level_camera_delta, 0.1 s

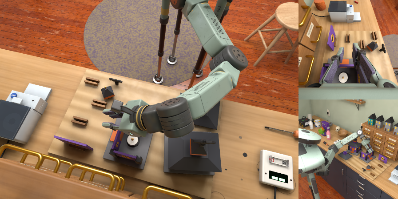R -123 559 184, -72 67 20, 26 0 96, 24. Base. Camera 713, -1 91 41, 100 1 0

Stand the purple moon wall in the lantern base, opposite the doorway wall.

R449500484501500508500 B500500500
